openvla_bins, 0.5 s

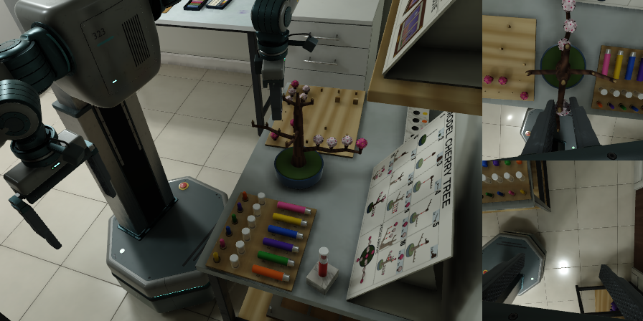R -306 106 766, 11 70 71, -55 63 -54, 128. L 92 -127 1017, 11 70 71, -11 72 -69, 25. Camera 868, -11 -70 -71

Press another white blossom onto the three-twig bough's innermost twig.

128 128 128 128 128 128 255 132 143 144 131 128 128 0
